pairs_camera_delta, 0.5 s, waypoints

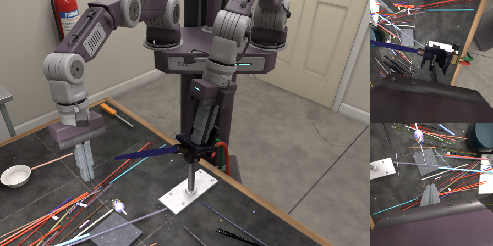R -237 125 772, 6 92 40, -73 31 -61, 1. L 37 35 769, -23 89 39, 70 -13 70, 14. Camera 693, 1 -81 -59

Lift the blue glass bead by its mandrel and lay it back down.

R: position x=+0 y=-1 z=+0 rotation rx=-0.1 ry=+0.0 rz=+0.0 grip=-1 | L: position x=+2 y=-8 z=-3 rotation rx=-0.2 ry=-0.1 rz=+0.1 grip=-1
